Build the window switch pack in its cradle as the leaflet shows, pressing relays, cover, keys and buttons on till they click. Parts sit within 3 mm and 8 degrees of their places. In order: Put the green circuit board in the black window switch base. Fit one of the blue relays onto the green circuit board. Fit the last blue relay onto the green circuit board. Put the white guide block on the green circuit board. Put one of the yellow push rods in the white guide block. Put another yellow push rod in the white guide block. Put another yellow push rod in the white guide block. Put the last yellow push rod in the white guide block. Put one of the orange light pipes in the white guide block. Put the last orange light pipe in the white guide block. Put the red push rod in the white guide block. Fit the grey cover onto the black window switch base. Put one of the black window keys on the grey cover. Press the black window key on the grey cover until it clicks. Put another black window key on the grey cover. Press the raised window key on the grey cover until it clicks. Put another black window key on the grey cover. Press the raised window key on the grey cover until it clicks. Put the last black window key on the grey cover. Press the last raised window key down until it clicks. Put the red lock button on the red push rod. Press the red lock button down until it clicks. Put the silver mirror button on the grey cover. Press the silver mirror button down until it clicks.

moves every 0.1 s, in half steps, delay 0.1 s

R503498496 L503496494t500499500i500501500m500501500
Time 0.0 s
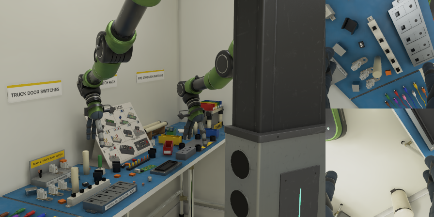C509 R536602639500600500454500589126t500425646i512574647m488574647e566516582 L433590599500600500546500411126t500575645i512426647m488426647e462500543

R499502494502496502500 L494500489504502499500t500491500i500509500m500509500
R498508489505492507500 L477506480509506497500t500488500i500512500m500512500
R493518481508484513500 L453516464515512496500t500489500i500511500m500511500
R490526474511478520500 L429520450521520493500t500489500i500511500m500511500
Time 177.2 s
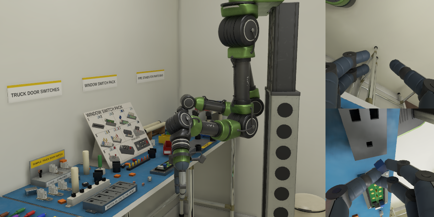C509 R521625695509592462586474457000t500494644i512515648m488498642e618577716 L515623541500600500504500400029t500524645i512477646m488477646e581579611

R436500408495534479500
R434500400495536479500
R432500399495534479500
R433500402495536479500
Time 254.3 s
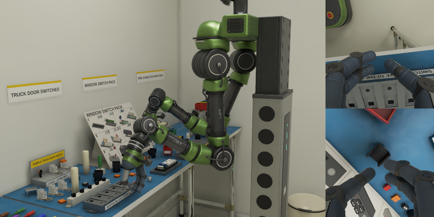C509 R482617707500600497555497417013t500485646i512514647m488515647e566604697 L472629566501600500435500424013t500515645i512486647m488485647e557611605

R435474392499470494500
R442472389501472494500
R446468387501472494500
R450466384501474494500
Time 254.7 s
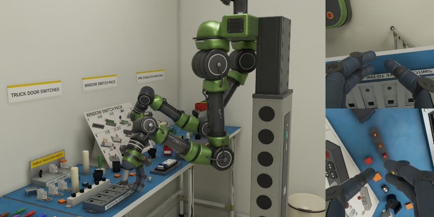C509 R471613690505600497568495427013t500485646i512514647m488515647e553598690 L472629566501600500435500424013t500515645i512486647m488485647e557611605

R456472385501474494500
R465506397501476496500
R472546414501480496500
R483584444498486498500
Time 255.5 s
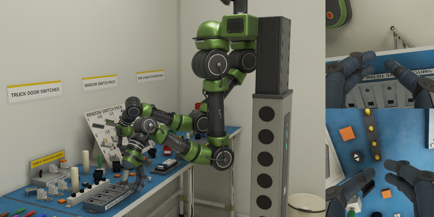C509 R458625659511599501583491445013t500485646i512514647m488515647e545590678 L472629566500600500435500424013t500515645i512486647m488485647e557611605

R502514500
hold
hold
hold
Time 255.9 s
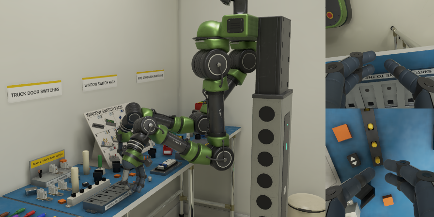C509 R458629659511599500583491445013t500485646i512514647m488515647e546591679 L472629565500600500435500424013t500515645i512486647m488485647e557611605

hold
hold
R504498503
L504498503
R504498503
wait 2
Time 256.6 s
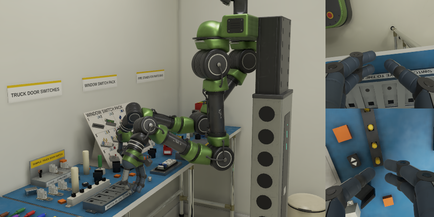C509 R459629660511599500583491445013t500485646i512514647m488515647e547591679 L472629566500600500435500424013t500515645i512486647m488485647e557611605

R501512504500502500500
R501526504
R503534505
R504530503500502500500
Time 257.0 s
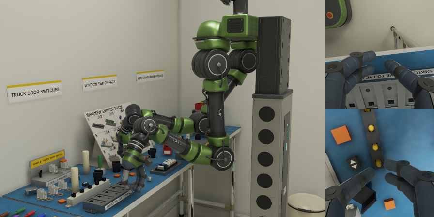C509 R458632660511599500583491445013t500485646i512514647m488515647e547591679 L472629566500600500435500424013t500515645i512486647m488485647e557611605

R502518502
hold
hold
hold
Rt500504500i500495500m500496500
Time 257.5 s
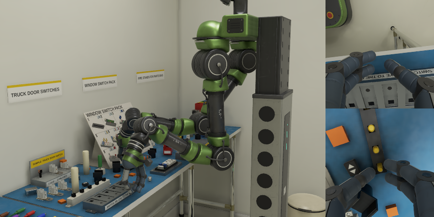C509 R458636660511599500582491444013t500485646i512514647m488515647e547592679 L472629566500600500435500424013t500515645i512486647m488485647e557611605

Rt500505500m500495500
Rt500505500i500494500m500495500
Rt500505500i500494500m500495500
Rt500505500i500494500m500495500
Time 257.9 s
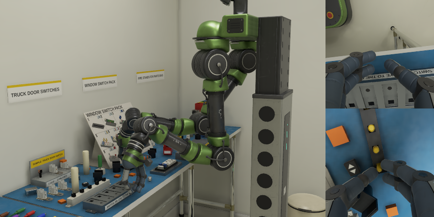C509 R458636660511599500582491444004t500489646i512510647m488510647e547592679 L472629566500600500435500424013t500515645i512486647m488485647e557611605

Rt500500499i500499499m500495500
Rt500503498i500496498m500499499
Rt500505497i500494497m500499498
R504496501t500505498i500495498
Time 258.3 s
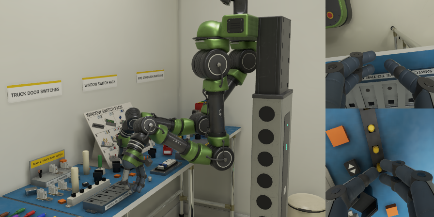C509 R458636660511599500582491444000t500490645i512509647m488506646e547592679 L472629566500600500435500424013t500515645i512486647m488485647e557611605

R506484501
R512470502i500494498
R528466503
R550470506
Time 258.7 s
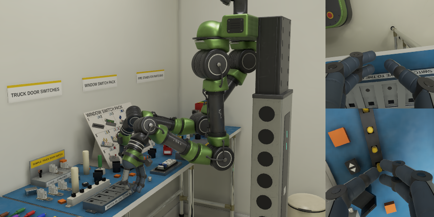C509 R459632660511599500582491444000t500491645i512509647m488505645e547592679 L472629566500600500435500424013t500515645i512486647m488485647e557611605

R573476510
R591478513500498500500
R605480516
R611482515
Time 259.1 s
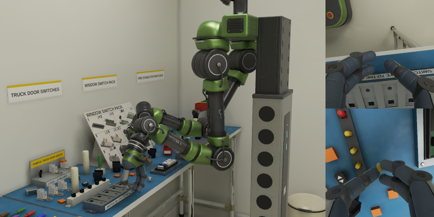C509 R472628662510599500583492444000t500491645i512509647m488506645e556598681 L472629566500600500435500424013t500515645i512486647m488485647e557611605

R615484515
R611486515500498500500
R599490515
R583496512
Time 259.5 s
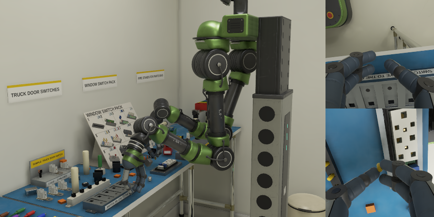C509 R490626664510600500583492445000t500491645i512509647m488506645e571605686 L472629566500600500435500424013t500515645i512486647m488485647e557611605

R560506508
R540514505
R522514502
R510508502500500498500
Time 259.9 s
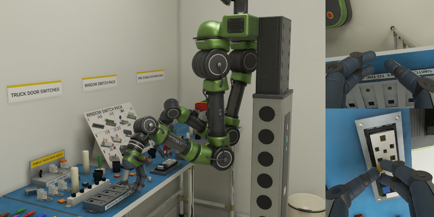C509 R502627666510600500583492445000t500491645i512509647m488506645e580608689 L472629566500600500435500424013t500515645i512486647m488485647e557611605

hold
hold
R502498500
hold
R502502500
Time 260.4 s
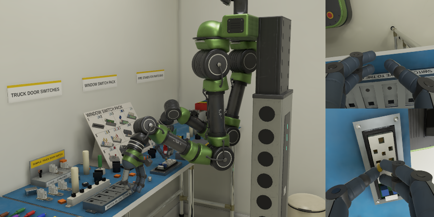C509 R503627666511599500583491445000t500491645i512509647m488506645e581608689 L472629566500600500435500424013t500515645i512486647m488485647e557611605

R502504500
R502508500
R504510501t500503499i500493497
R504510501
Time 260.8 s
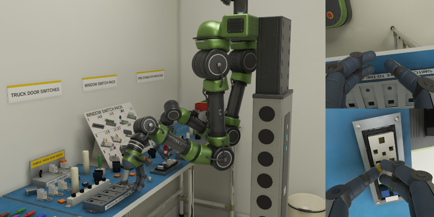C509 R502628666511599500583491445000t500491645i512509647m488506645e581608689 L472629566500600500435500424013t500515645i512486647m488485647e557611605

R504510501
R502510500
R502508500
R502506500
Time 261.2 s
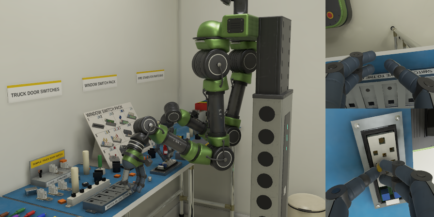C509 R503630666511599500583491445000t500491645i512508647m488506645e582609690 L472629566500600500435500424013t500515645i512486647m488485647e557611605

hold
hold
hold
Rt500502499i500495498
Rt500501500i500498499
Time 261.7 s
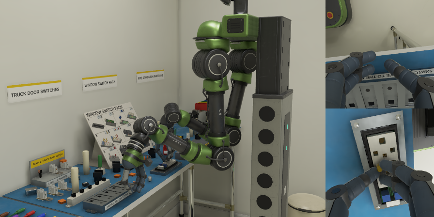C509 R502631666511599500583491445000t500491645i512508647m488506645e582609690 L472629566500600500435500424013t500515645i512486647m488485647e557611605

Rt500499500i500501500m500501500
Rt500498500i500502500m500503500
Rt500497500i500503500m500504500
Rt500496500i500504500m500505500
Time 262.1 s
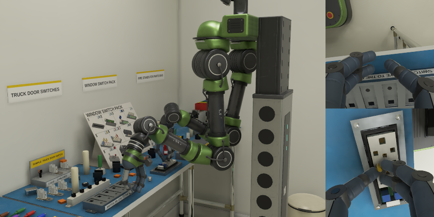C509 R502631666511599500583491445002t500490645i512510647m488506645e582609690 L472629566500600500435500424013t500515645i512486647m488485647e557611605

Rm500503500
Rt500497500i500503500m500503501
Rm500503501
Ri500501499m500503501
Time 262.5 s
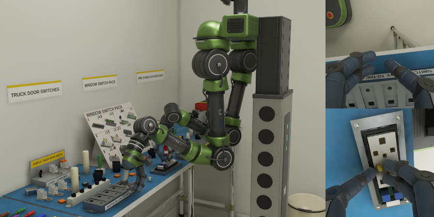C509 R502631666511599500583491445011t500485645i512514647m488511645e582609690 L472629566500600500435500424013t500515645i512486647m488485647e557611605

R502496500m500503501
R500482500
R494466501
R473458502500496502500
R447462501500492500500
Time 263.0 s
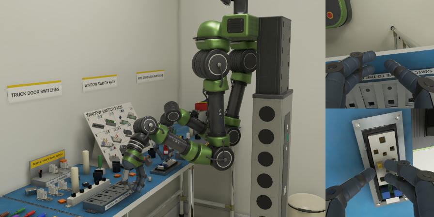C509 R502628666511599500583491445012t500485645i512515646m488514646e581608689 L472629566500600500435500424013t500515645i512486647m488485647e557611605

R419478501500486500500
R399492499500482500500
R389508500500480500500
R388514502500480502500
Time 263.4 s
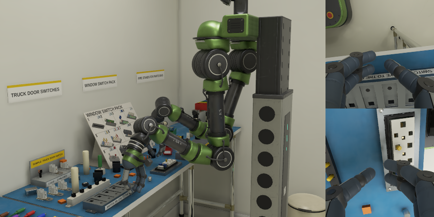C509 R492624666511599501586491450013t500485645i512515646m488514646e570605686 L472629566500600500435500424013t500515645i512486647m488485647e557611605

R394518503500480502500
R404518502500482502500
R425516502500486502500
R447512501500490502500
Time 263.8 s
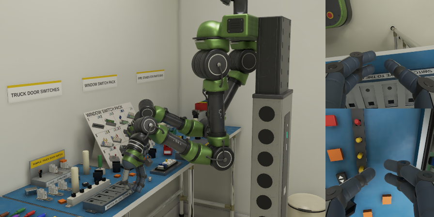C509 R471627666511599503592491461013t500485645i512515646m488514646e557599684 L472629566500600500435500424013t500515645i512486647m488485647e557611605

R472506499
hold
hold
hold
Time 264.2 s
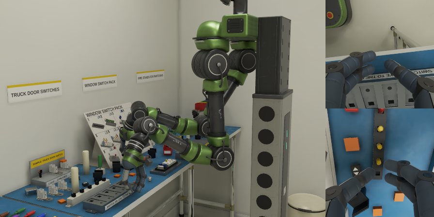C509 R462629666511599503594491467013t500485645i512515646m488514646e552596683 L472629566500600500435500424013t500515645i512486647m488485647e557611605

R504514501500498502500
R504528501
R504536501500498502500
R502532500
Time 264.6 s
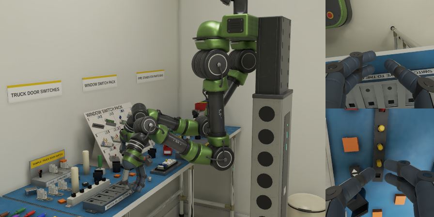C509 R462631666510599503594492467013t500485645i512515646m488514646e553596684 L472629566500600500435500424013t500515645i512486647m488485647e557611605

R502520500
hold
hold
hold
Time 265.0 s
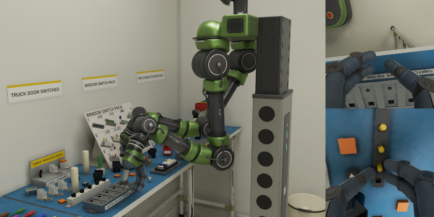C509 R462636666510599503594492468013t500485645i512515646m488514646e554597684 L472629566500600500435500424013t500515645i512486647m488485647e557611605

Rt500504500i500496500m500497500
Rt500505500m500496500
Ri500496500
Rt500505500i500495500m500496500
Rt500505500i500495500m500496500
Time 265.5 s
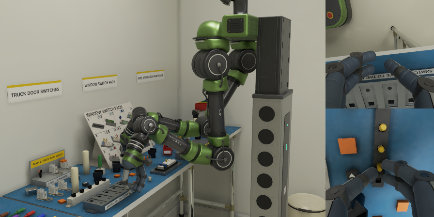C509 R462635666509600503594492468005t500489645i512511646m488511646e554597684 L472629566500600500435500424013t500515645i512486647m488485647e557611605

Rt500503500i500498500m500496500
Rt500499500i500501500m500496501
Rt500502499i500497499m500500499
Rt500506498i500494498m500499499
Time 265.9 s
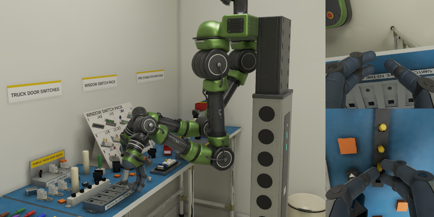C509 R462635666509600503594492468001t500491646i512511647m488507647e554597684 L472629566500600500435500424013t500515645i512486647m488485647e557611605

Rt500506498
R502496500
R506482499
R512468498
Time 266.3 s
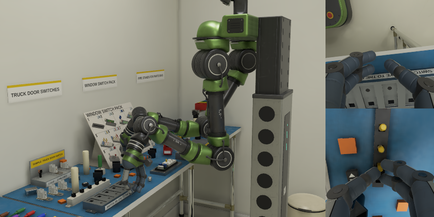C509 R462635666510599503594492468000t500493645i512510647m488506646e554597684 L472629566500600500435500424013t500515645i512486647m488485647e557611605

R533464495500496500500
R556468491500490500500
R584474486500484500500
R600474482500478500500
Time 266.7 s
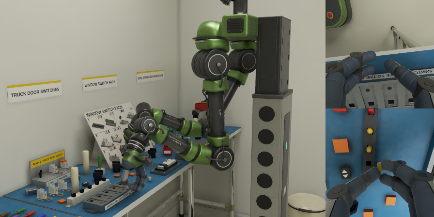C509 R467630665509600503595492470000t500493645i512510647m488506646e557599684 L472629566501600500435500424013t500515645i512486647m488485647e557611605

R615478479500474498500
R619480477500472498500
R607486481500474498500
R588492484500480498500
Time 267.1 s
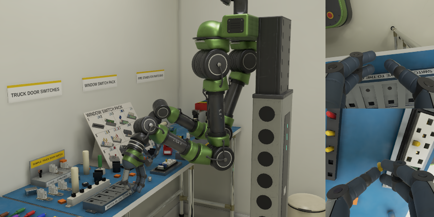C509 R488626661508600505599493487000t500493645i512510647m488506646e571605686 L472629566500600500435500424013t500515645i512486647m488485647e557611605

R565504489500488498500
R544514493
R525512496
hold
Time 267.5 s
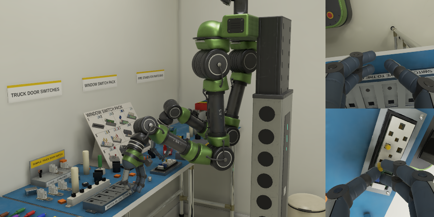C509 R498626659508599506599492494000t500493645i512510647m488506646e580608689 L472629566500600500435500424013t500515645i512486647m488485647e557611605

R504500499498500500500
R502500500
hold
hold
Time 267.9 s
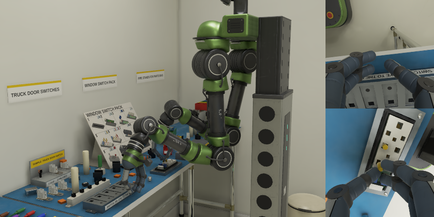C509 R500627659509599505599492494000t500493645i512510647m488506646e581608689 L472629566500600500435500424013t500515645i512486647m488485647e557611605

R502502500
R502504500
R502508500
R502508500
R502510500
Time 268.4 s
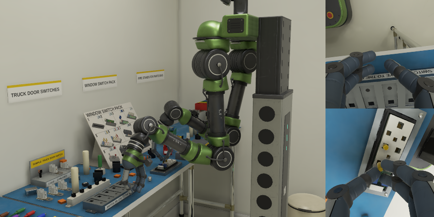C509 R500628659509599505599491494000t500493645i512510647m488506646e582609689 L472629566500600500435500424013t500515645i512486647m488485647e557611605

R502510500
R502510500
R504510501
hold
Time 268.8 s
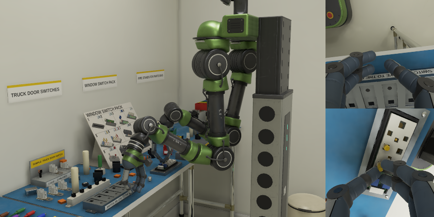C509 R499630659509599505599491494000t500493645i512510647m488506646e582609689 L472629566500600500435500424013t500515645i512486647m488485647e557611605

hold
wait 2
Rt500503499i500493497
hold
Rt500501500i500497499
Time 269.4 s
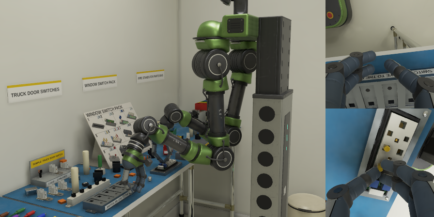C509 R500631659509599505599491494000t500493645i512510647m488506646e583609690 L472629566500600500435500424013t500515645i512486647m488485647e557611605

Rt500501500i500501500
Rt500499500i500502500m500502500
Rt500497500i500503500m500503500
Rt500496500i500503500m500505500
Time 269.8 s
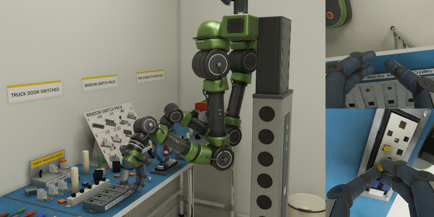C509 R500631659509599505599492494000t500492646i512512647m488506646e583609690 L472629566500600500435500424013t500515645i512486647m488485647e557611605

Rt500493500i500505500m500506501
Rt500492500i500502500
Rt500493500m500504501
Rt500498499i500499499
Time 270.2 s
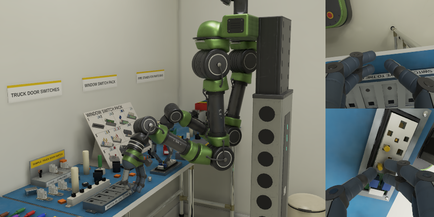C509 R500631659509599505599492494011t500486646i512516647m488512646e583609690 L472629566500600500435500424013t500515645i512486647m488485647e557611605

Rt500501500
R498492502
R491478505
R478472510500504500500
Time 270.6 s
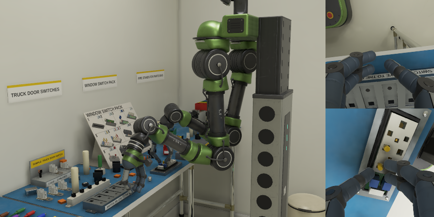C509 R500631659509599505599491494014t500484645i512515647m488514647e583609690 L472629566500600500435500424013t500515645i512486647m488485647e557611605

R465478516500510500500
R450488522500522500500
R437496526500532500500
R424500530502540500500
